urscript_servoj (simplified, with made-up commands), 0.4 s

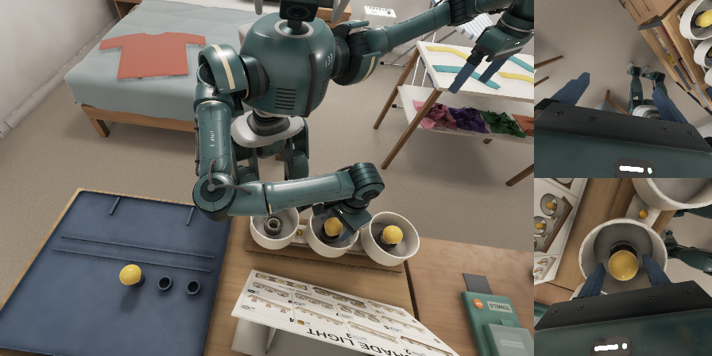R joints 79 24 -77 97 -100 100 155, 450 -65 122, 0 -2 -100, -99 -11 0, 65. L joints 149 63 -112 102 -57 115 -139, 351 332 401, 0 0 -100, 0 -100 0, 110. Torso joints 436. Base. Camera 609 -397 736, -50 31 -81, 45 89 7
right: servoj([1.3703, 0.4179, -1.3523, 1.6975, -1.7455, 1.7409, 2.7029])
right: rq_move(104)
left: servoj([2.6044, 1.0918, -1.9604, 1.7757, -0.9980, 2.0033, -2.4209])
left: rq_move(0)
set_torso([0.436])
set_base([0.000, 0.000, 0.0000])

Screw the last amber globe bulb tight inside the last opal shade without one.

right: servoj([1.3769, 0.4187, -1.3483, 1.6999, -1.7390, 1.7472, 2.7025])
right: rq_move(98)
set_base([0.000, 0.000, -0.0002])
